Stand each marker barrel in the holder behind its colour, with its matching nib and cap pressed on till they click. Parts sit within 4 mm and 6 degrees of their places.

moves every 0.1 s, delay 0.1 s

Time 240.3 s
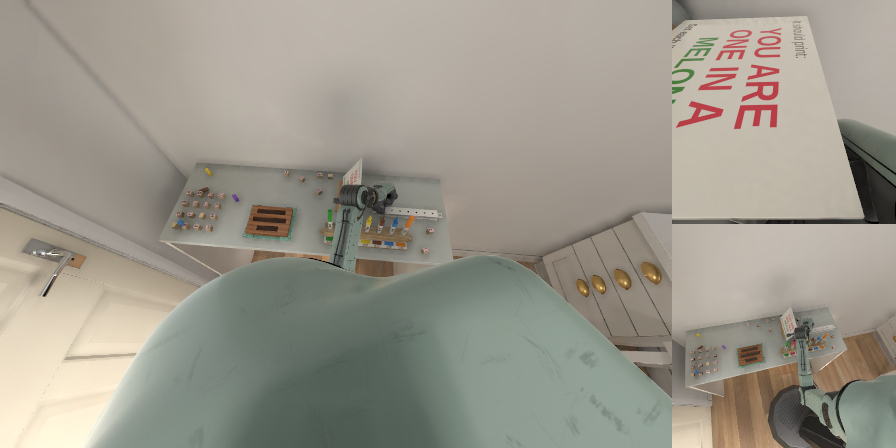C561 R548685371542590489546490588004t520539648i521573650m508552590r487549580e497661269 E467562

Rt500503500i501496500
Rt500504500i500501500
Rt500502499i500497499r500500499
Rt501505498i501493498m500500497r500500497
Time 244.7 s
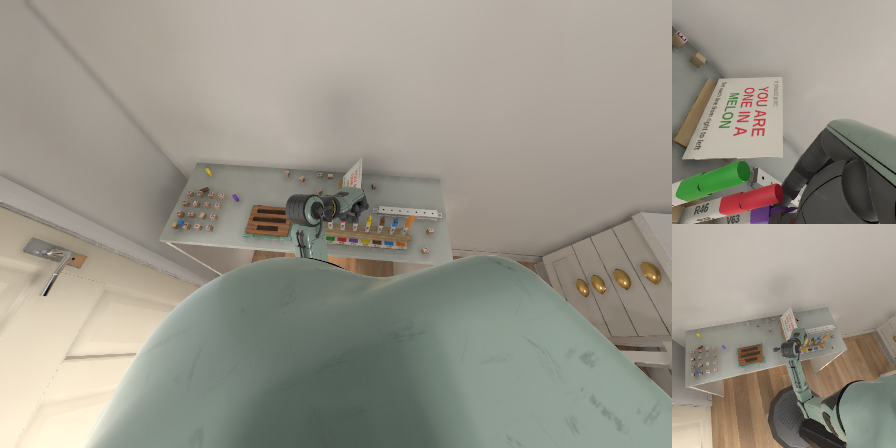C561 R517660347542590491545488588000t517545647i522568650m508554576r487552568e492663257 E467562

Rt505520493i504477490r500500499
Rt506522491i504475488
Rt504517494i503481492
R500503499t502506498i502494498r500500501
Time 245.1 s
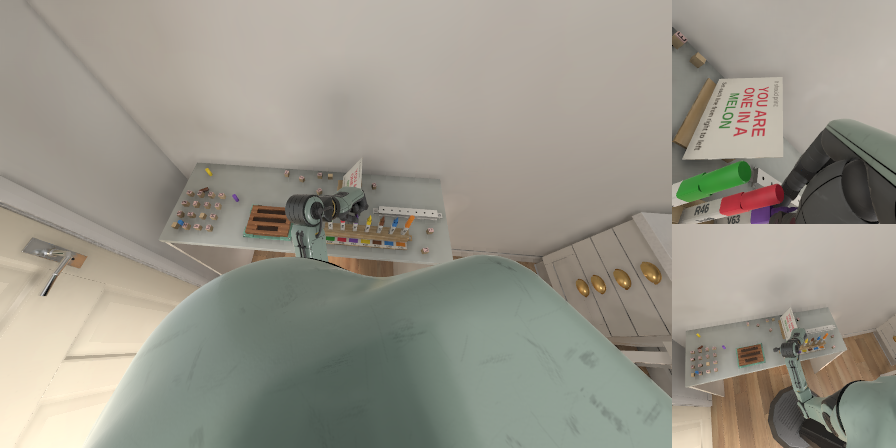C561 R517660347542590491545487588000t517546647i522567650m508554576r487552567e492663257 E467562

R500500499t501500500i501500500
R501500500t500499500i501500500
R501499500
R499496500i500499500
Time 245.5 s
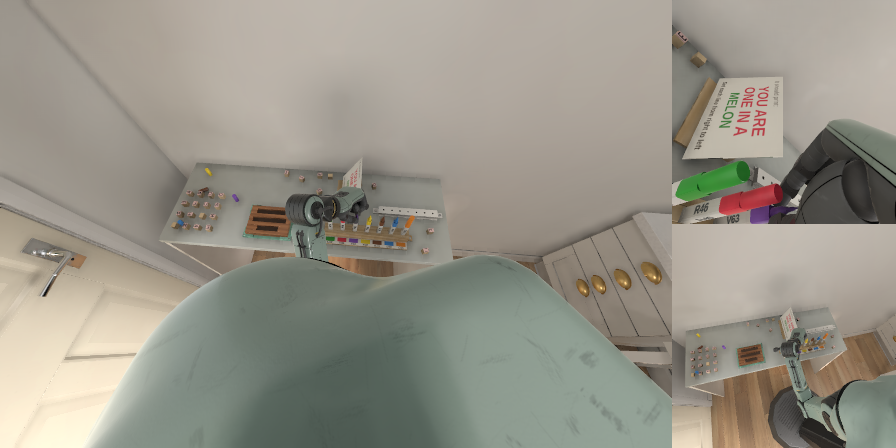C561 R517659347542590490545488588000t517544648i523569650m508554576r487552568e492663257 E467562

R498491500t500498500i500502500
R498483500500499500500t501493500i499507500m500500502r500499502
R495476500500497499500t502490500i498510499m500498505r500498506
R482474497500491498500t502494501i498506500m500498509r500497508
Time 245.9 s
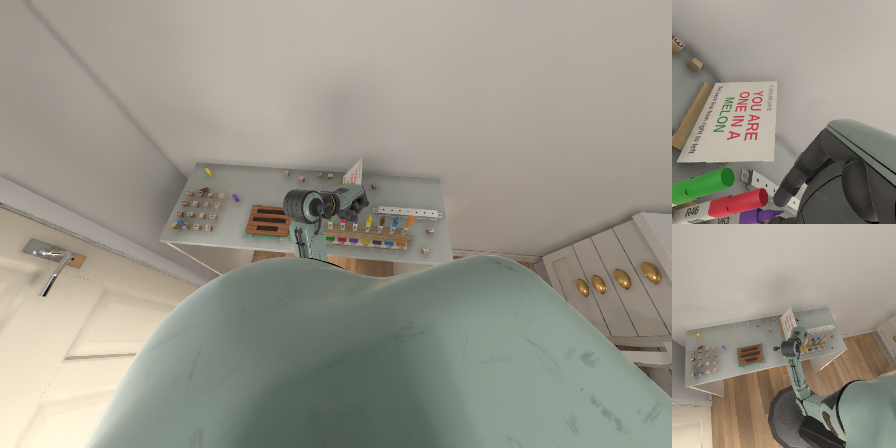C561 R516654347542590491544488589006t518539648i522574650m508554577r487551570e492662260 E467562

R468475496499486497500m500500506r500498507
R456482499499486497500m500501505r500499505
R448490504499488498500m500500503
R444497509499489498500m500500503r500500502
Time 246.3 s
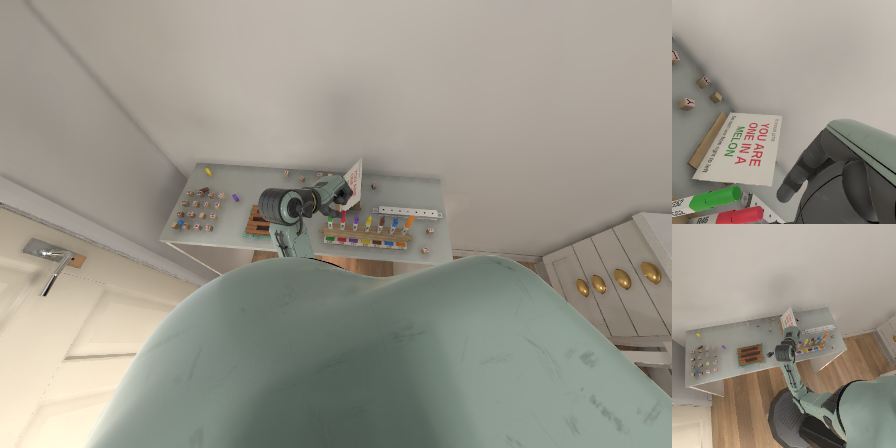C561 R501644347547588499526487596012t519535649i520578650m508553585r487548578e489662265 E467562

R443500512499490498500m500500503
R443502514500491499500
R444503514500492499500m500500502
R445504515500492499500
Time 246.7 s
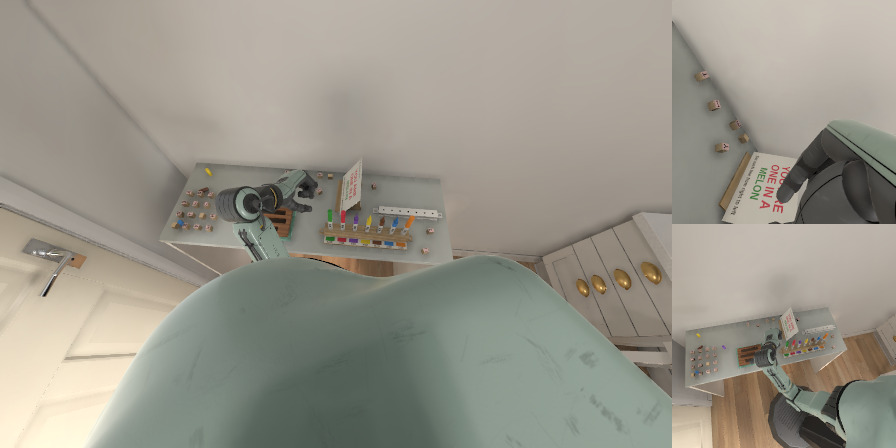C561 R477644352550587506512487598012t519535649i520578650m508553589r487548580e481660269 E467562

R444504516500491499500
R445506517499492499500
R445507518500492500500
R445508519500492500500
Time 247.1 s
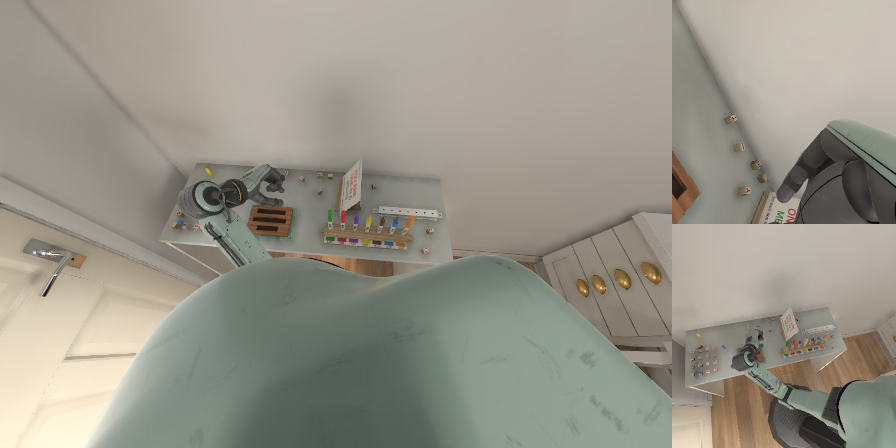C561 R453646359551585511500488599012t519535649i520578650m508553590r487548580e471657275 E467562

R446509519500492499500
R447510520500491499500
R447512521500491499500
R448515521500491500500
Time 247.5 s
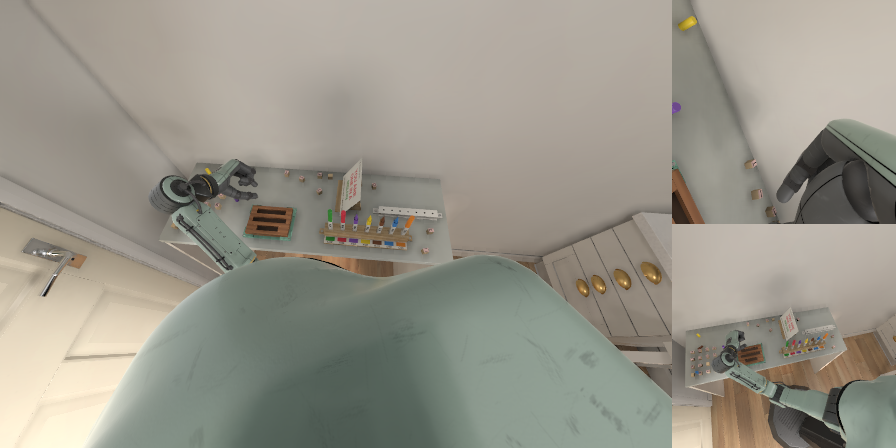C561 R429650368552584516487489599012t519535649i520578650m508553590r487548580e460652280 E467562

R450518522500491500500
R452522523500490499500
R455526523501489499500
R464533520501489499500
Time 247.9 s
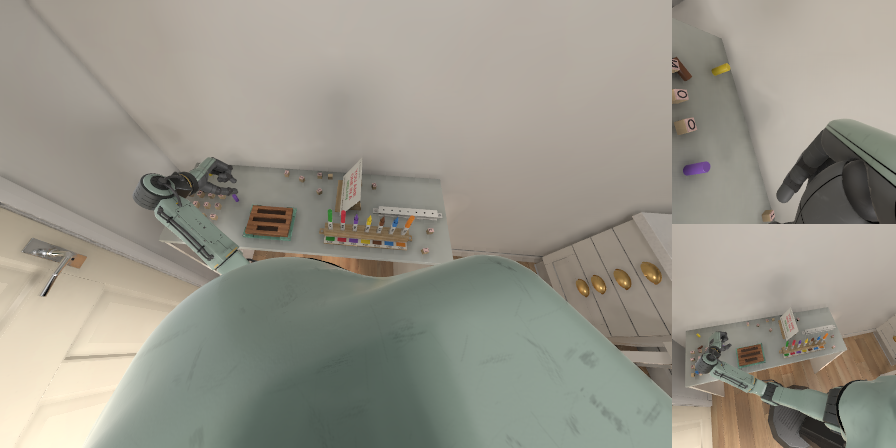C561 R408658378552582523474490596012t519535649i520578650m508553590r487548580e451646286 E467562

R473539517500489499500
R485537511500491500500
R495530505500494501500
R500518501
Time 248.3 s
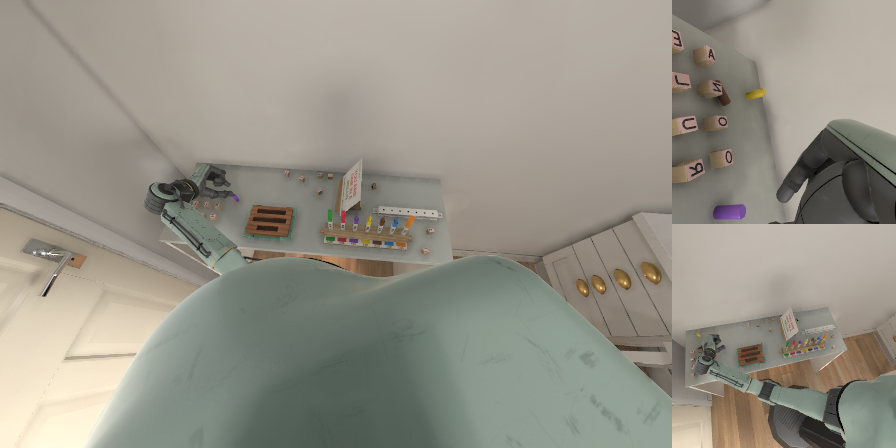C561 R398673385550581529461491592012t519535649i520578650m508553590r487548580e448644287 E467562

hold
hold
hold
hold
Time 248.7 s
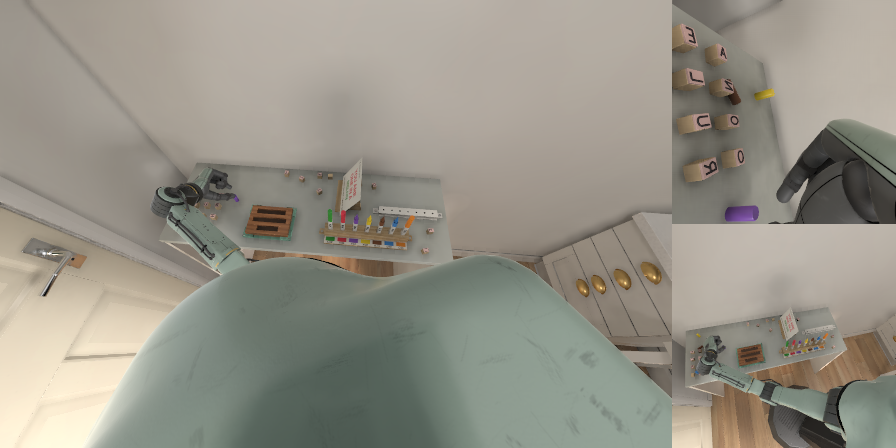C561 R398676385549582530460490591012t519535649i520578650m508553590r487548580e450645287 E467562

hold
hold
R500504501
R500509501
R501513501501500500500
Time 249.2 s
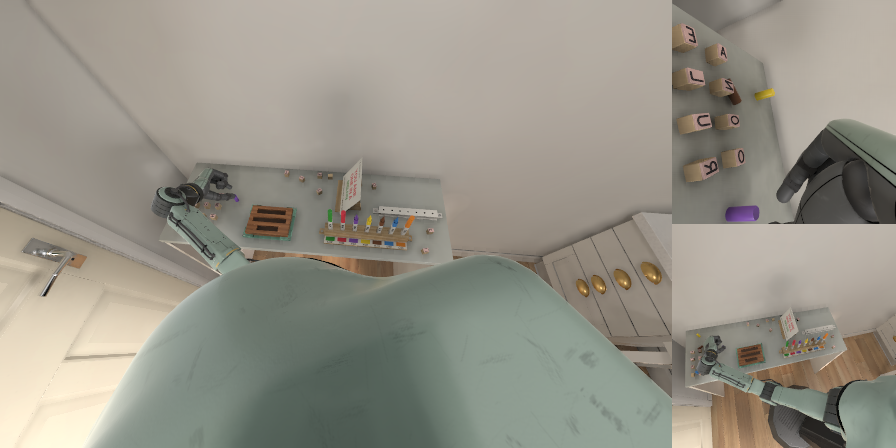C561 R398676385549582530460490591012t519535649i520578650m508553590r487548580e450645287 E467562

R500514501
R500514500
R500512500t500502500i500498500
R500510499t500505500i500495500
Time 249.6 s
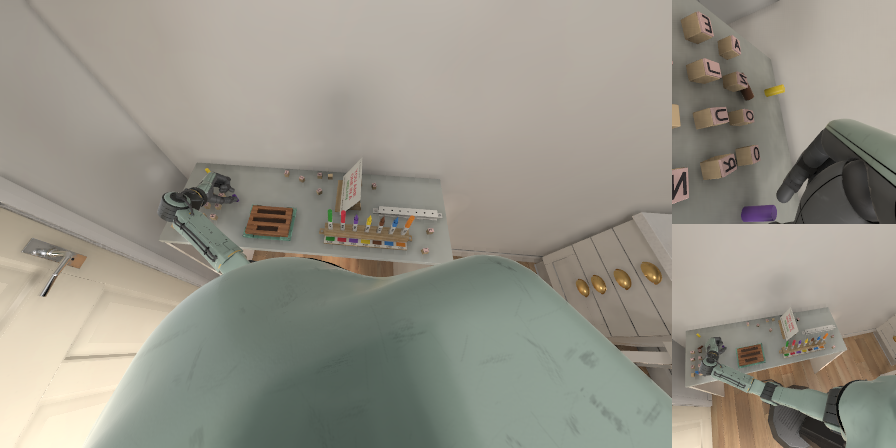C561 R398682385549581531460490591012t519535649i520578650m508553590r487548580e450646286 E467562

R500506500
R500503500t500505500i500495500
Rt501500500i500499500
R500500500t501504499i501495499m500500499r500500499
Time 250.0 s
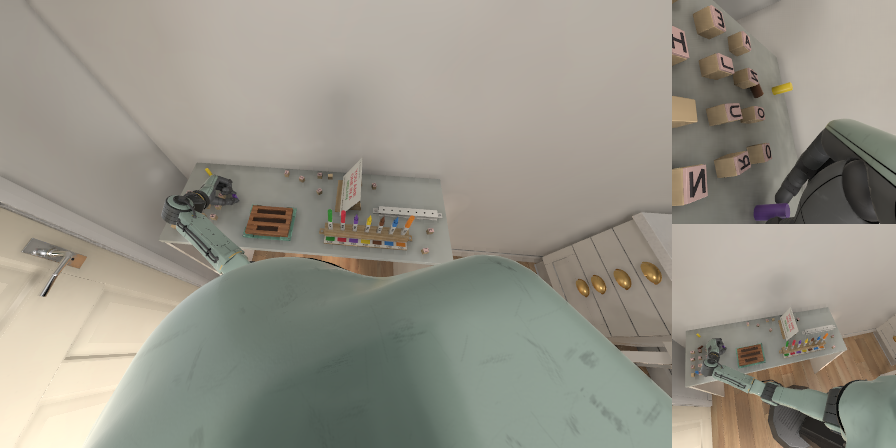C561 R398685385549581531460490591004t519540649i521573650m508553590r487548580e451646286 E467562

Rt501509497i502490497m500499496r500500497
Rt501513496i502487496r500500496
Rm500500496r500500496
R501497500m500500496r500500497
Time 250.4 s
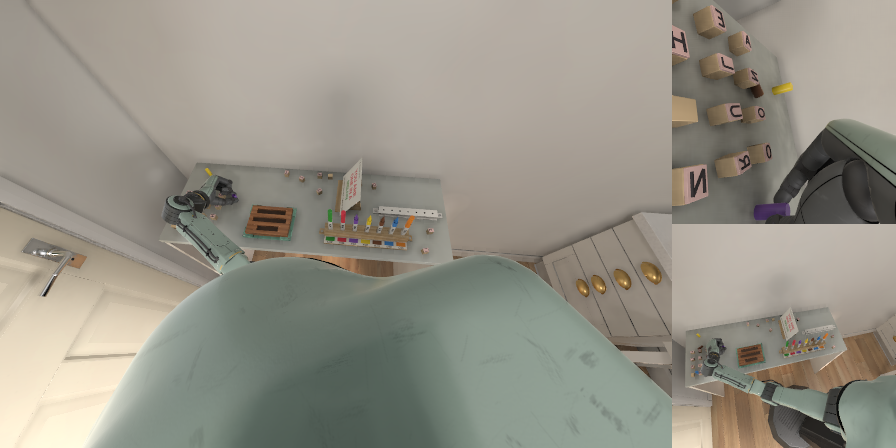C561 R398685385549581531460490591000t520542648i522571650m508552586r487548577e451646286 E467562

R503486499500502500500m500500496r500500497
R508473497500504500500m500500496r500501497
R520462494500506500500m500500496r500501497
R532458491499507500500m500500496r500501497
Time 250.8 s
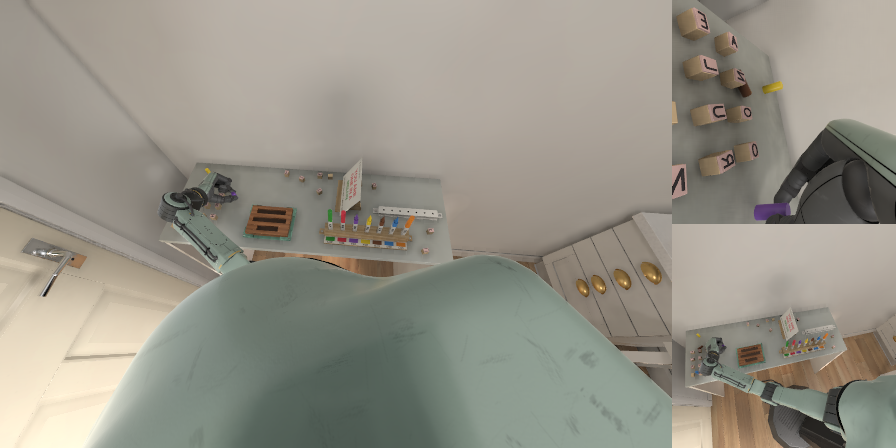C561 R400679385550581530462489592000t520542648i521570650m508552581r487549573e451646286 E467562

R540458488499508499500
R544462486500508499500m500501497r500501497
R547465486500508499500
R550469485499509499500
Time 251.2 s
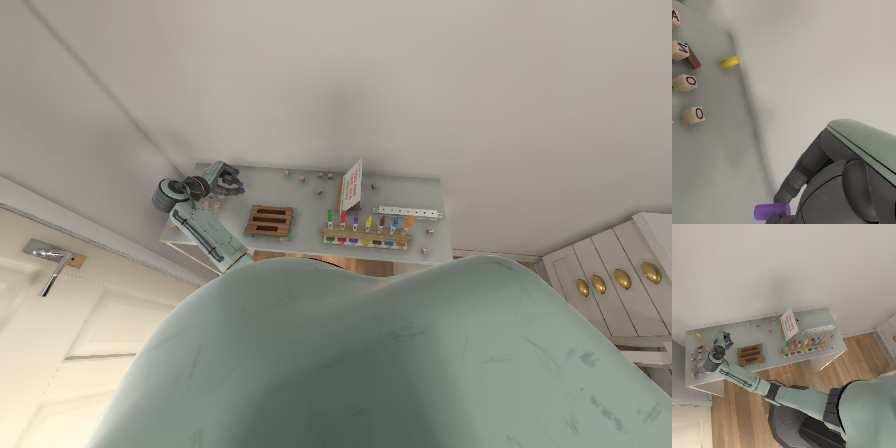C561 R416661379552582525472489595001t520542648i521570650m508553577r487550569e456649284 E467562

R552472484499509499500m500501499r500501499
R553475484500508498500
R554478484500508498500
R555480483499508499500
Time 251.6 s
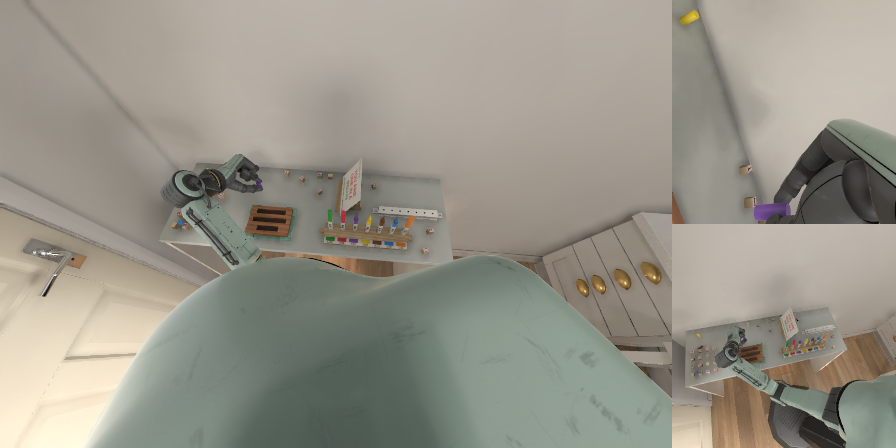C561 R438649372554582518483489598001t520542648i521570650m508554576r487551567e463653282 E467562

R556484483499509499500
R557486483499509498500
R558489483499508498500
R558492483500508499500
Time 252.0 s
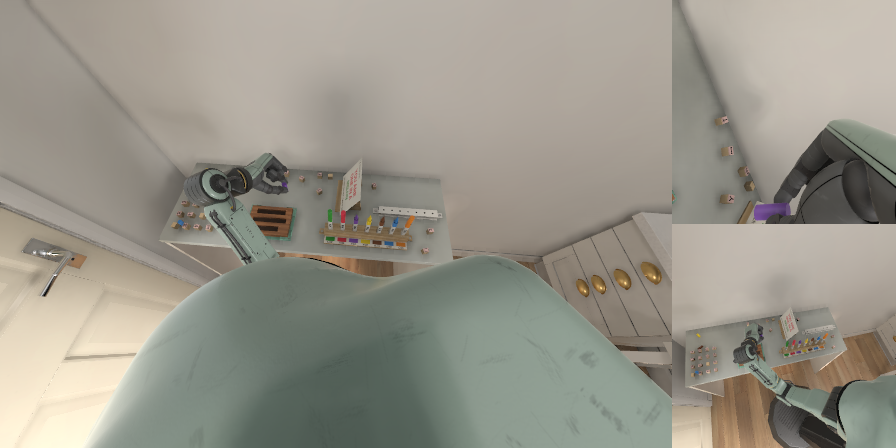C561 R462641364556582511495490599002t520542648i521570650m508554575r487551567e471656279 E467562

R558495482500509499500
R558497482499509499500
R558500483499509499500
R558504483500510499500
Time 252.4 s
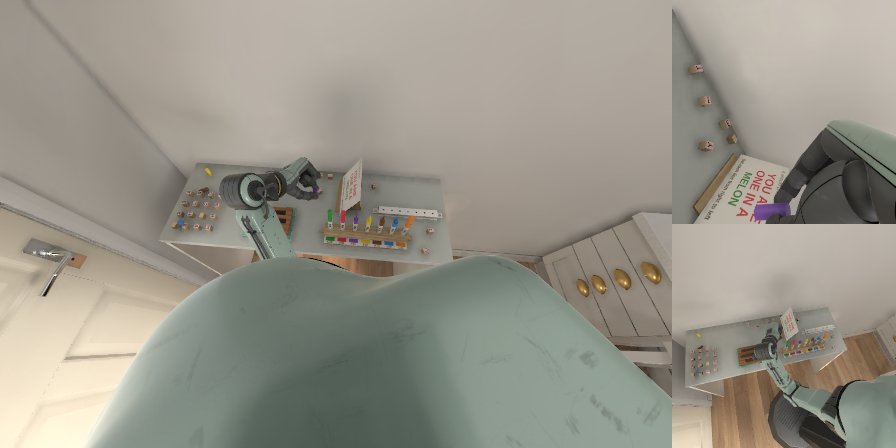C561 R487638356557582504507490599002t520542648i521570650m508554575r487551567e480659275 E467562

R557508483500511498500
R552512484500510498500
R536517489500509499500
R521518494500507499500
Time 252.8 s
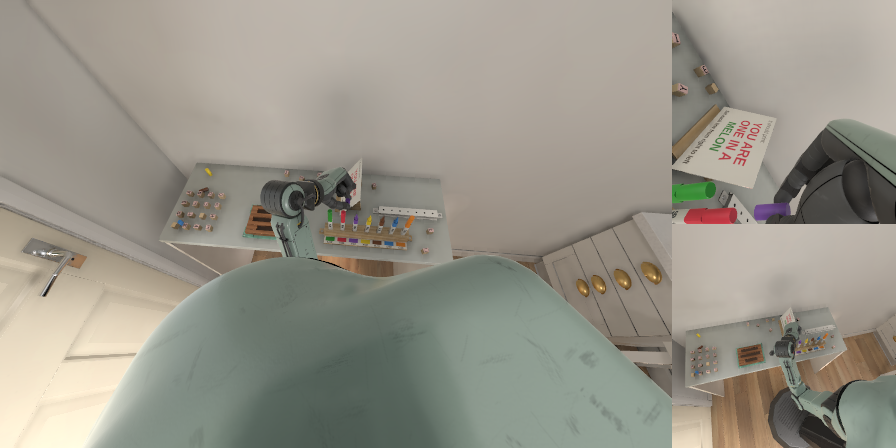C561 R511642349558582496521490597002t520542648i521570650m508554575r487551567e489661267 E467562

R509512498
R502505500500501499500
hold
hold
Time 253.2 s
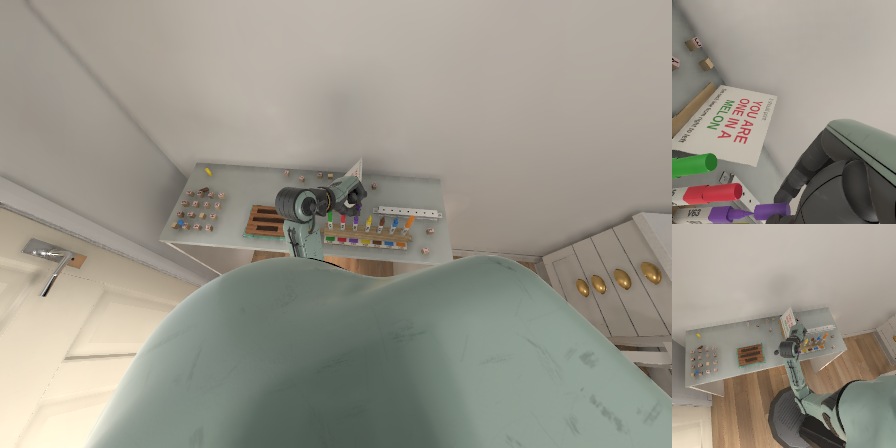C561 R517647347558581492527490596002t520542648i521570650m508554575r487551567e491662262 E467562

R500502499
R501504498501501500500
R501507499
R500508500501500500500
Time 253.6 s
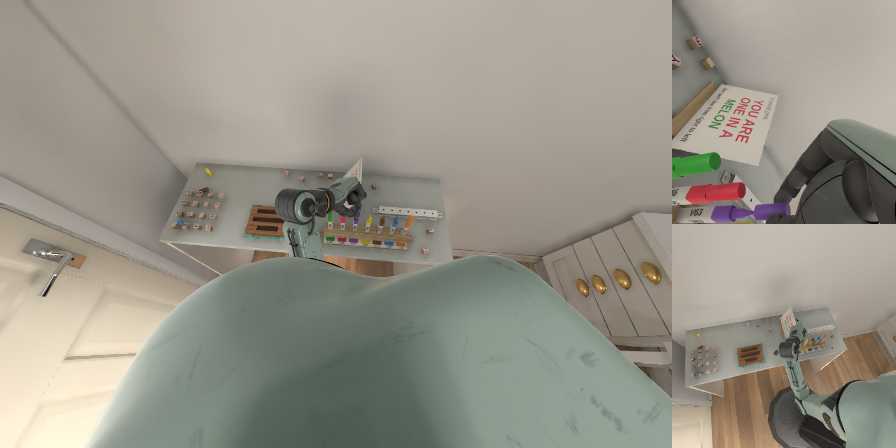C561 R517648346558581492528489595002t520542648i521570650m508554575r487551567e491662261 E467562

R500507500
R500507500
R500508500
R500509500t501508498i501491497
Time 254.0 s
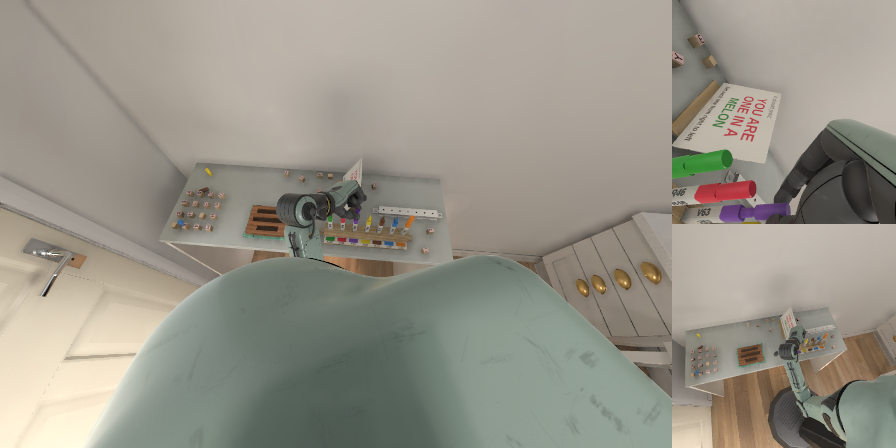C561 R517651346558581493528488595002t520542648i521570650m508554575r487551567e492663258 E467562

R500508500t500503499i500497499
R500505500t500499500i500501500
hold
R500499500i500501500
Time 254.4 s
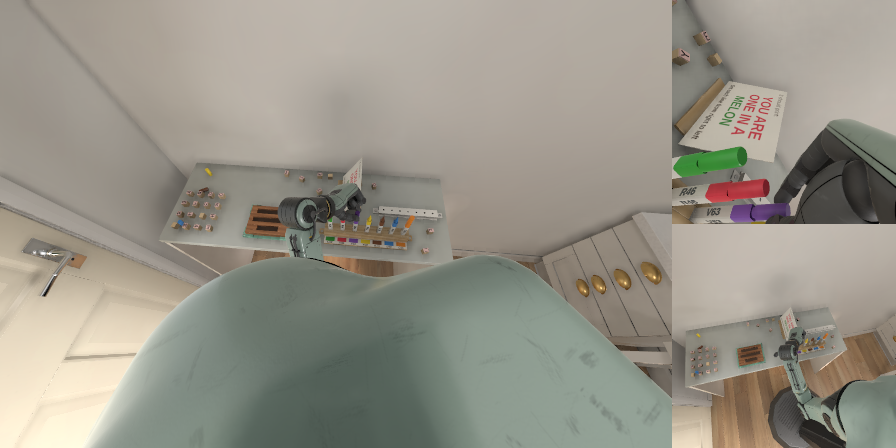C561 R517654347558581493528488595003t519541648i521572650m508554575r487551567e492663255 E467562

R500494500t500499500
R499490499t500497500i499503500
R498488497t500495500i499504500
R497488495t500497500m500500502r500499502
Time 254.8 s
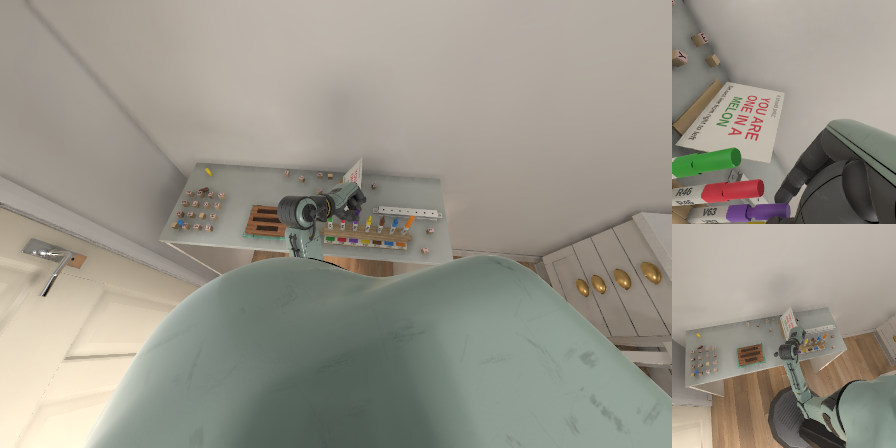C561 R517652346558581493528488595006t519539648i521573650m508554575r487551567e492663256 E467562

R495492490t500498500i500502500m500499506r500499506
R494497487t500499500i500501500m500496507r500498509
R495501489m500499505r500498508
R497504494m500500503r500499506
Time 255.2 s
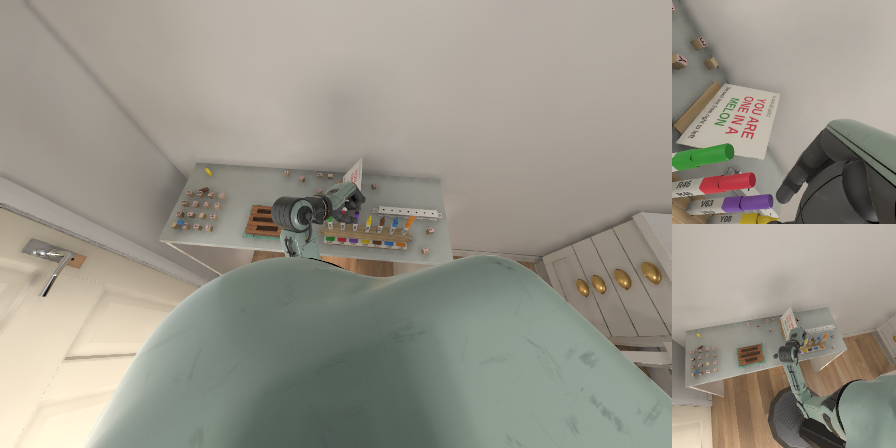C561 R515649342558581493528488595010t519536648i521577650m508552581r487550573e492663256 E467562

R498507498m500500503
R499509500m500500503
R500511500m499500503
R501513499i500499500m499500503
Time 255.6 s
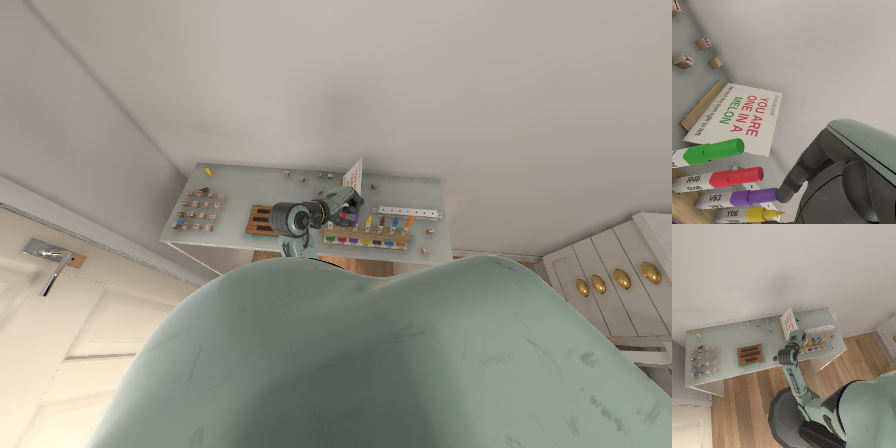C561 R514650341558581494528487595011t519535648i520578650m509552585r487549579e492663253 E467562

R501513500m500500503
hold
Ri501495499m500501502
hold
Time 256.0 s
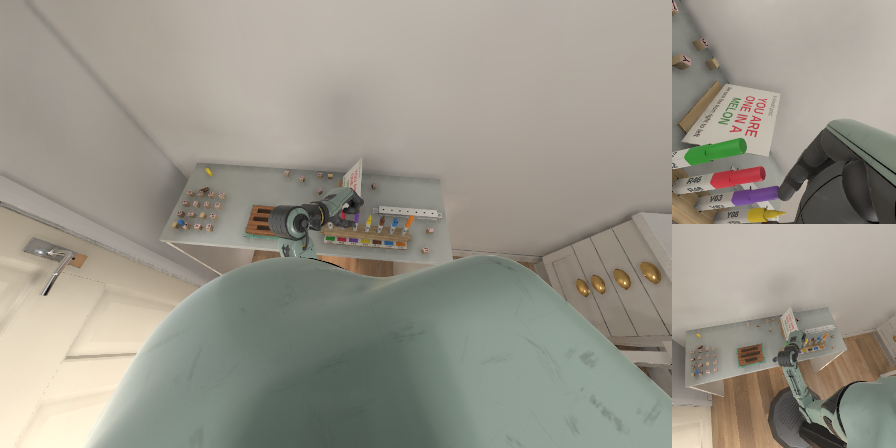C561 R514651342559581496528485595012t519535648i520581651m508552588r487549579e493663252 E467562

R501510501i501494499
R499498501
R494486504i501493499
R477483514498498501500i500498500
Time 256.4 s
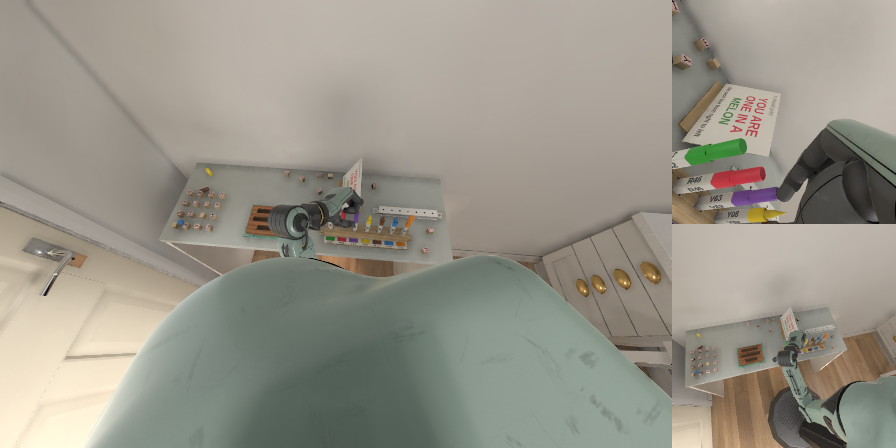C561 R513650341559581495528486595011t519535648i521577650m508552589r487549579e492663253 E467562

R458487521499495500500i499502500
R449493523500490499500
R449497523501486498500
R450501523501484498500t500499500
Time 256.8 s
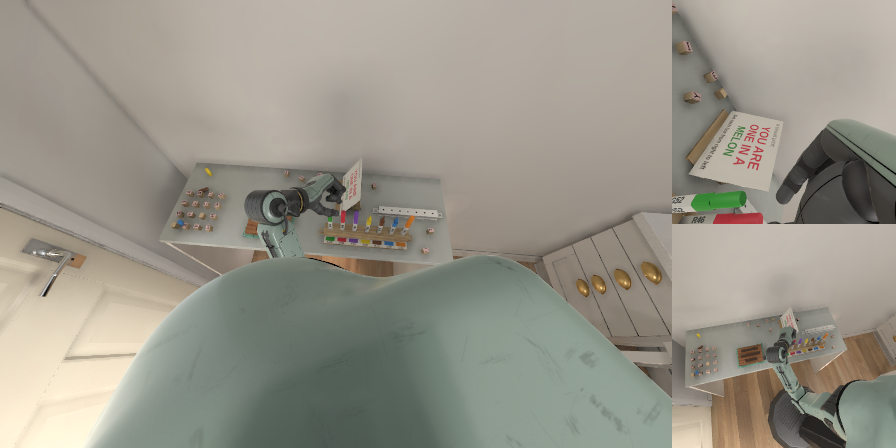C561 R498644349559581498520487597010t519535648i521576650m508553590r487549579e486661265 E467562

R451502524501483499500i500501501
R451503524501482499500
R450504523502482499500
R451505523502483499500
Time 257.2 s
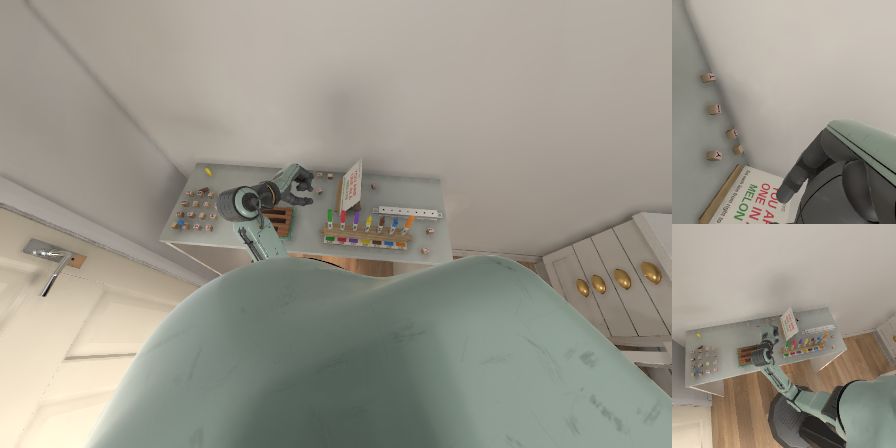C561 R476645360561578514495486599012t519534648i521578650m508553590r487549579e480660269 E467562

R451505523502482499500
R452505524502482499500
R452506524502482499500
R452507523501482499500
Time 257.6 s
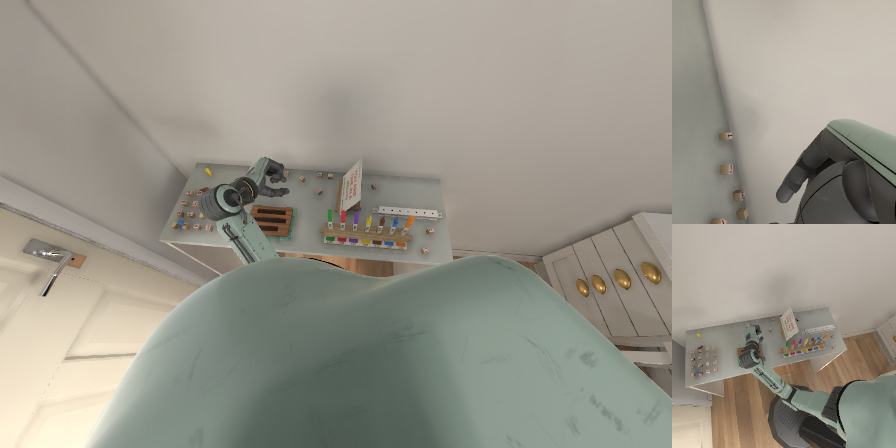C561 R455647371557576531470485594012t519534648i521578651m508553590r487549579e475659272 E467562

R451507523502482498500
R452508523502482499500
R452509523502482499500
R453509524502482499500
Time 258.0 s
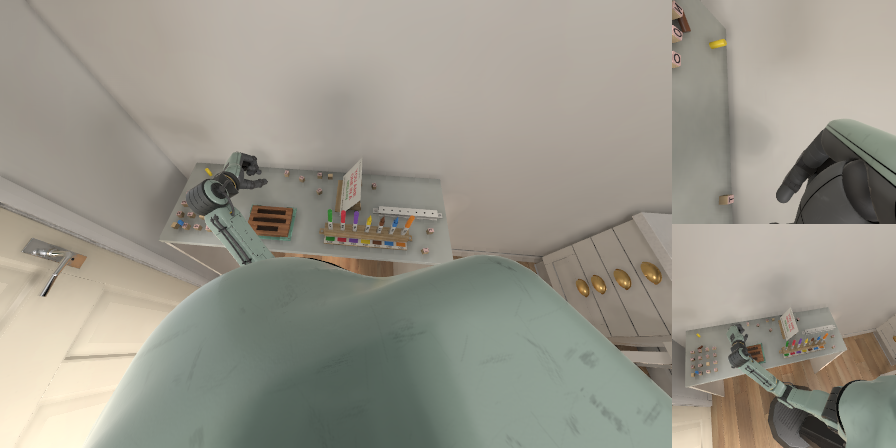C561 R433650382550574546446485583012t519534648i521578651m508553590r487549579e470656277 E467562

R453510524502482499500
R454511524502482499500
R454512523501481499500
R455512523501481499500
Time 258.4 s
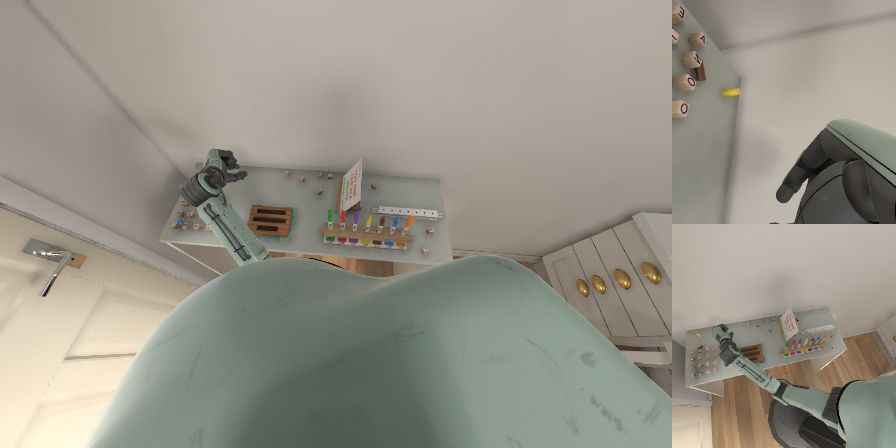C561 R412654393539571559426486566012t519534648i521578651m508553590r487549579e465653283 E467562

R455513524502481499500
R455514524502481499500
R456516524502481499500
R457517523502482500500
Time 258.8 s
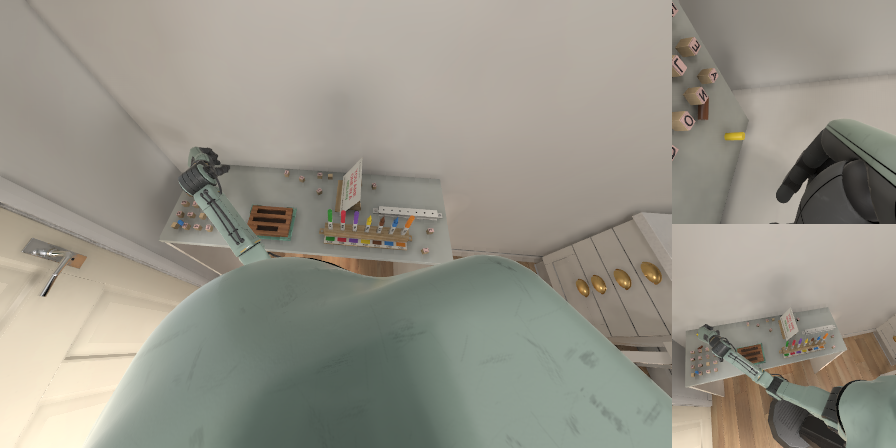C561 R391659403524569569411488543012t519534648i521578651m508553590r487549579e459647291 E467562

R459518522501482500500
R465517520501484500500
R470518517501486500500
R474519515501489500500
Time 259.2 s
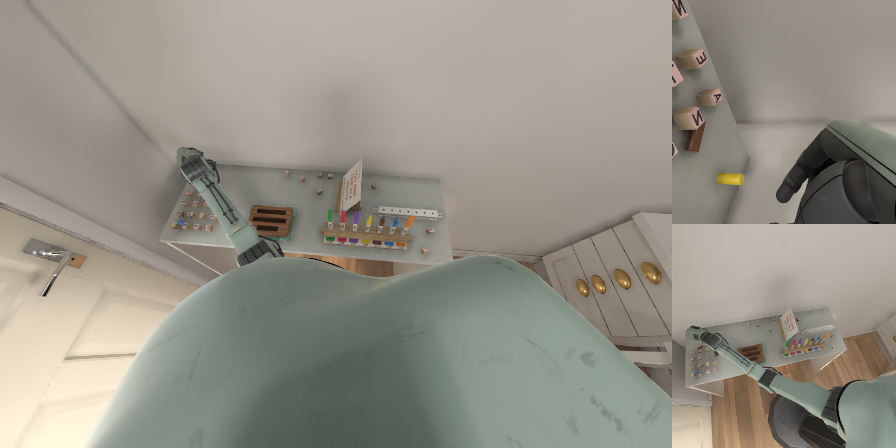C561 R372667413507567574402490519012t519534648i521578651m508553590r487549579e452638302 E467562

R480520512501494500500
R487519508
R494512503500499501500
hold
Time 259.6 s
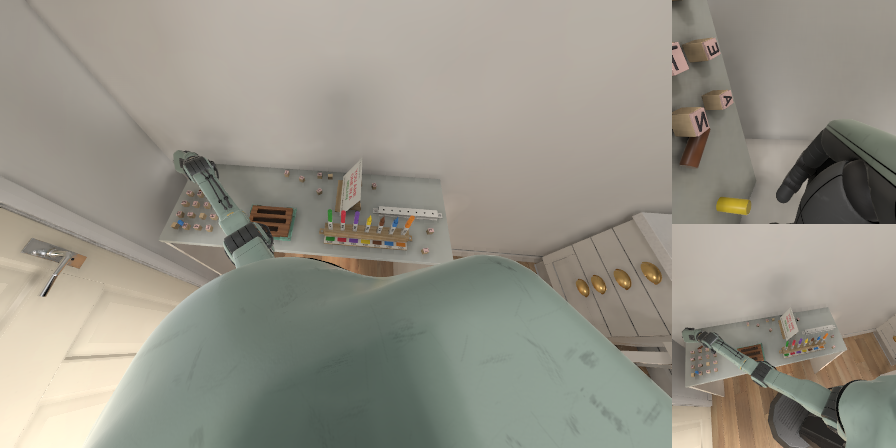C561 R363675418501566575401491509012t519534648i521578651m508553590r487549579e446629309 E467562

R502500500
hold
hold
hold
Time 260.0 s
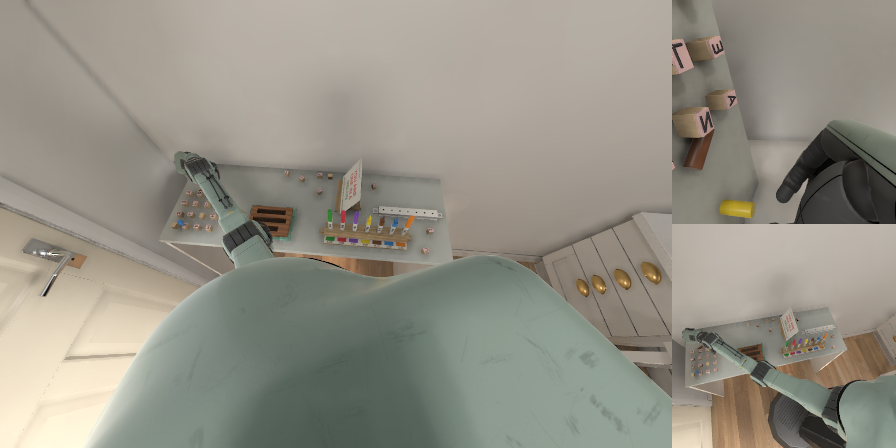C561 R362676418500566575401490509012t519534648i521578651m508553590r487549579e446629309 E467562

hold
hold
R500504501
R500509501
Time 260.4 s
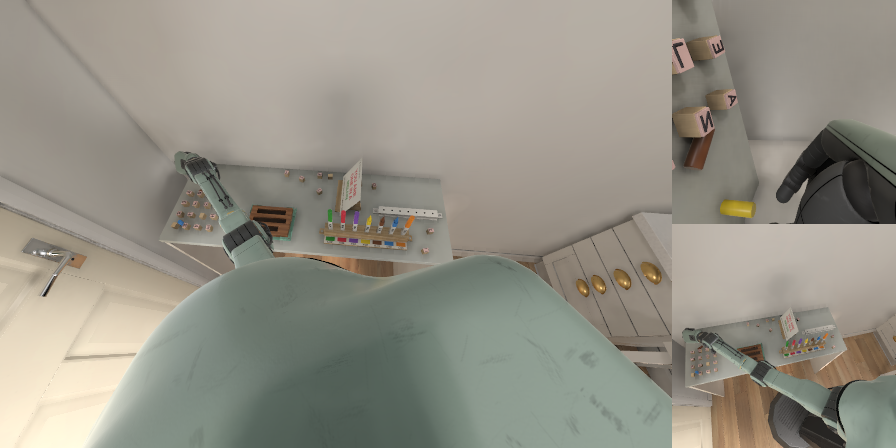C561 R362676418500566575401490509012t519534648i521578651m508553590r487549579e446629309 E467562

R500513501
R500514500
R500513500
R500512500t500501501i500497500
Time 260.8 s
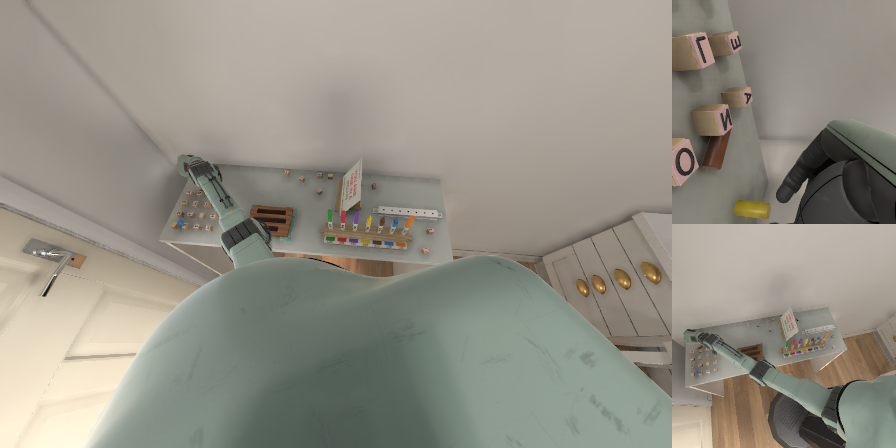C561 R362681419500566575401490509012t519534648i521578651m508553590r487549579e446627310 E467562

R500509500t500504501i500494500
R500506499t501505500i501493500
R500503499t501506500i501494500
Rt500503499i500497499
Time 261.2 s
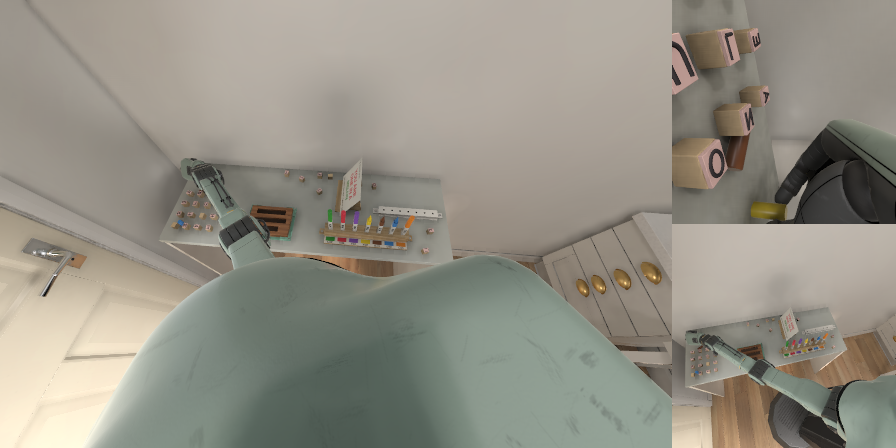C561 R362685419500566575401490509006t519537649i521573651m508553590r487549579e445626311 E467562

Rt500507498i501493498m500500498r500500499
Rt501511497i502489496m500499496r500500496
Rt501513497i502487496
Rm500500496r500500496
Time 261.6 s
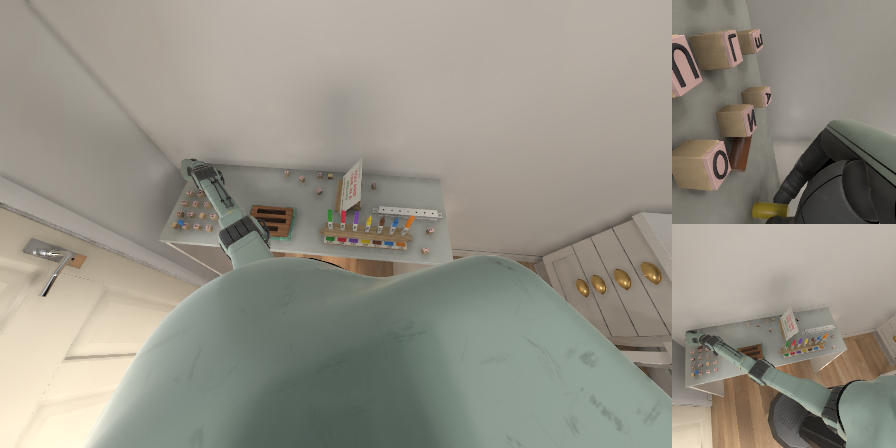C561 R362685419500566575401490509002t519540648i522570650m508552588r487549578e445626311 E467562

R501498500m500500496r500500497
R502489499500503500500m500500496r500500497
R506479497500507500500t502510497i502490497m500500496r500501497
R512474494500510500500t501509497i501492497m500500496r500501497
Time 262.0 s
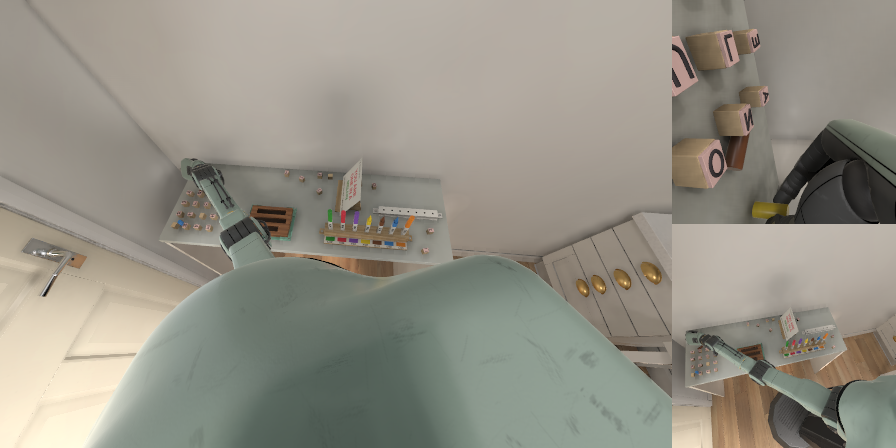C561 R363684418501566575401490510001t519541649i522569650m508552583r487549573e445628310 E467562

R519476491500512500500t501507498i501493498m500500496r500501497
R523476490500512500500m500500497r500501497
R527476488500513499500t501509497i501491497m500501498
R532475486500514499500m500501498r500502498
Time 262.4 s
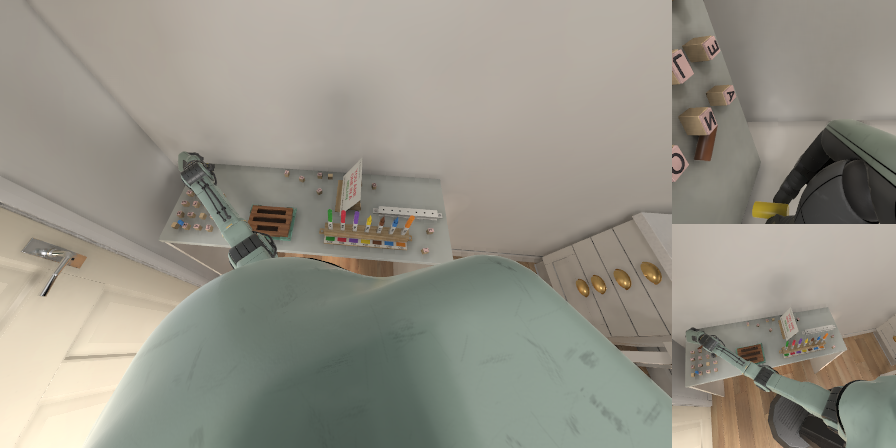C561 R371673415512567573404489526001t519541649i521570650m508552578r487550569e449636302 E467562

R537474484500514500500m500501498
R542474482500515500500t502511497i502490497m500501499
R546475480500516499500t502512496i502489496
R547477480500516499500i502488496
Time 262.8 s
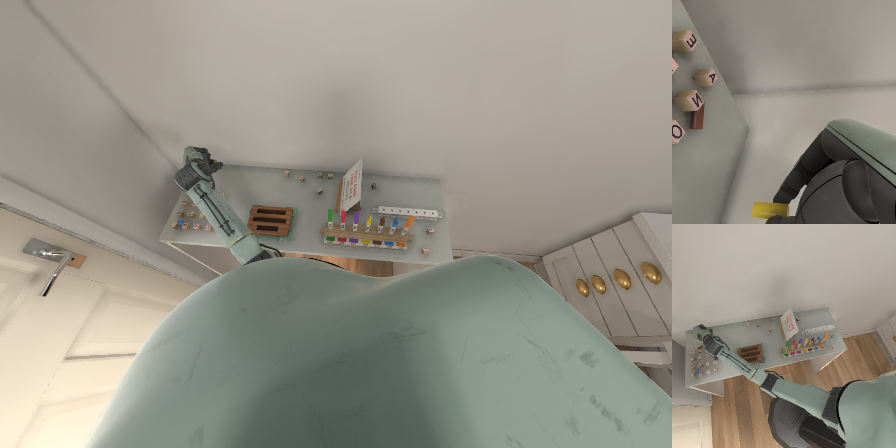C561 R387661408527567569411489545002t519541648i522569650m508554576r487552567e455644294 E467562

R548479480500515499500t502512497
R548481480500515498500
R549482479500515498500
R550484479499515499500
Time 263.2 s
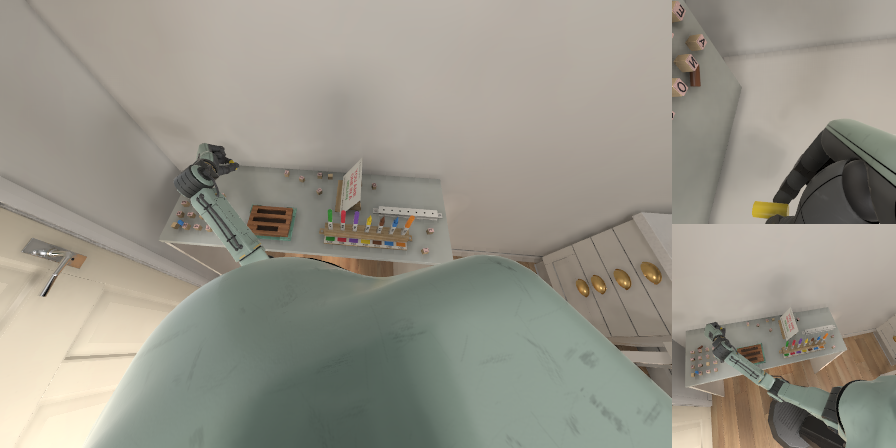C561 R409652398541567562424489563002t519541648i522569650m508554576r487552567e461650287 E467562

R551486480499515499500
R551487480500515499500
R551488479500515499500
R551489479499515499500
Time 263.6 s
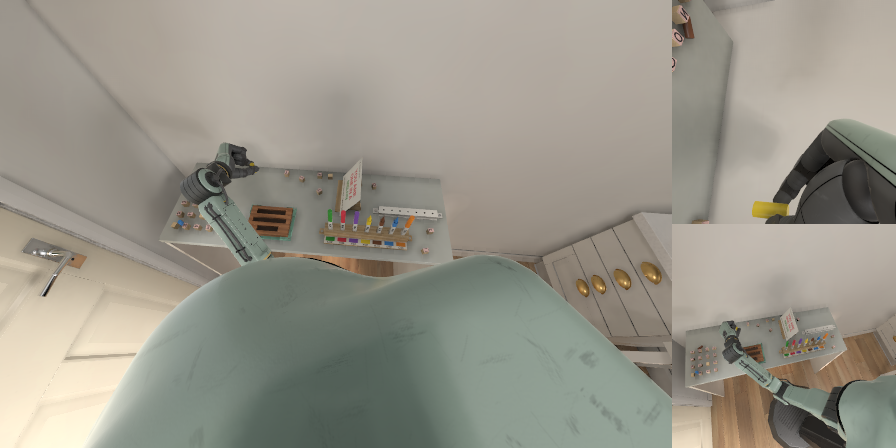C561 R431645388553567552439489578002t520541648i522569650m508554576r487552567e467654281 E467562

R551491479499515498500
R552493479499515498500i502489497
R552494479499515499500
R552494479499515499500
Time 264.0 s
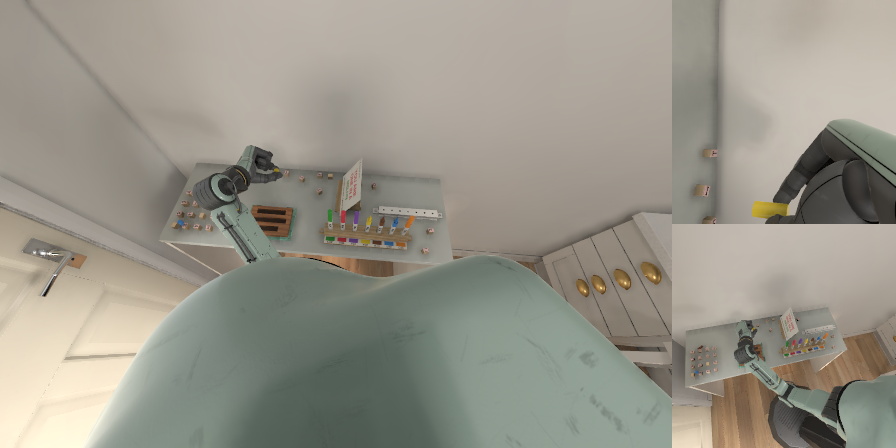C561 R454641378563567539457489590002t520541648i522569650m508554576r487552567e473657277 E467562

R552495479499515499500t501509497i501490496
R552497479499515499500t502508498i501491497
R552499480500515498500t502507498i501493497
R553500480500516498500t501510497i501491497
